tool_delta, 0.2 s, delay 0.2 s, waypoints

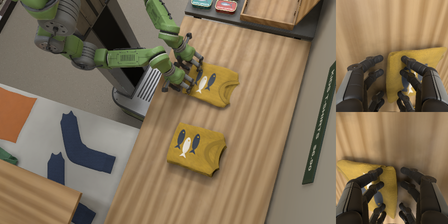R -132 1227 504, 32 94 -14, -86 34 37, 38, tips 18 -27 147, 18 27 147, -18 27 147, -18 -27 147. L -85 1227 609, 31 94 -14, 86 -35 -37, 39, tips 18 27 147, 18 -27 147, -18 -27 147, -18 27 147. Base. Camera 2052, -16 94 30, 99 17 0

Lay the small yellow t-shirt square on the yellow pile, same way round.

R500499502496501501491t500506499i500493498m500492498r500508498 L499501502503500500491t500495498i500508498m500507498r500493498 B500500500
